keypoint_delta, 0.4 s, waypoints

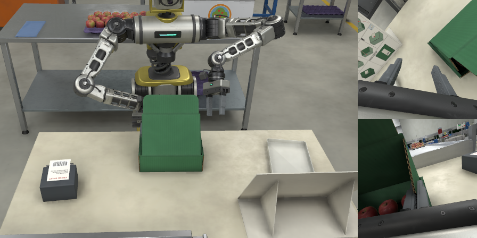R -115 951 1265, -1 2 -100, -100 5 1, 2. L 168 837 1265, 0 77 -63, -56 53 64, 65. Base. Camera 1062, 2 57 82, 100 -3 0

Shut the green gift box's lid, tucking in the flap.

R500499500496506500505505500 L482455476514521554480522509 B499500500
